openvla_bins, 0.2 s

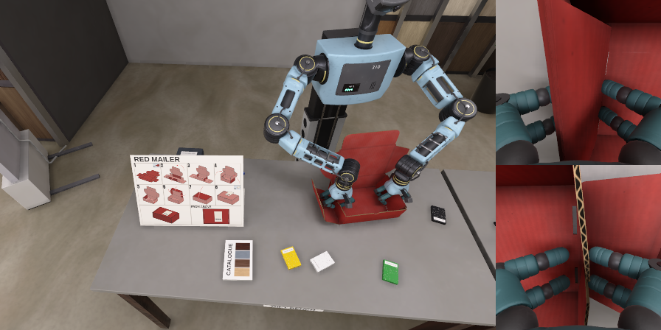R 366 165 1127, 1 65 76, -99 10 -7, 18, tips 19 -17 109, 19 18 109, -19 18 109, -19 -18 109. L 606 150 1151, 7 66 75, -99 13 -3, 29, tips 19 30 115, 19 -15 107, -19 -15 107, -19 31 116. Base. Camera 986, -1 -66 -75

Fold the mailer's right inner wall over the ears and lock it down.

128 129 130 128 128 128 21 128 131 128 128 126 128 128 126 128 128 130 128 128 128 128 128 128 128 31 128 127 128 128 129 127 128 129 128 128 127 127 128 128 128
